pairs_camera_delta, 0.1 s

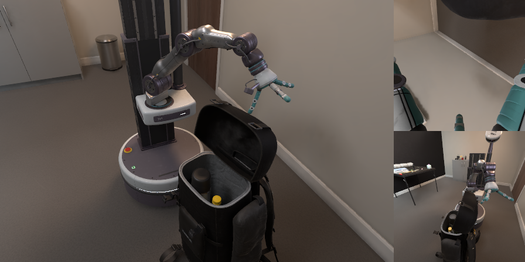R 277 -92 822, 53 84 14, -4 -15 99, 119, tips 0 -100 101, 87 50 101, -87 50 101. Camera 1239, 1 -79 -61

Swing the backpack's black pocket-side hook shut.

position x=-1 y=+16 z=+13 rotation rx=+0.0 ry=+0.0 rz=-0.1 thumb thumb_x=+0 thumb_y=-1 thumb_z=-2 index index_x=+1 index_y=+0 index_z=-2 middle middle_x=-1 middle_y=+0 middle_z=-2
